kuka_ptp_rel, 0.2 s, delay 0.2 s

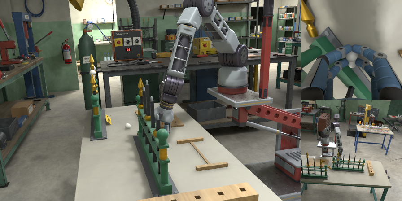R joints -35 47 108 -48 21 -66, 798 274 22, 30 -12 -95, -77 56 -31, 0, tips 19 -6 144, 18 8 144, -18 15 146, -18 -14 147. Torso joints 406. Base. Camera 1035 1384 505, -19 -95 -26, -98 21 -5

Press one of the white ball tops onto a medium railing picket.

PTP_REL {A1 -1.79, A2 -4.40, A3 2.12, A4 -0.19, A5 1.88, A6 -2.83}
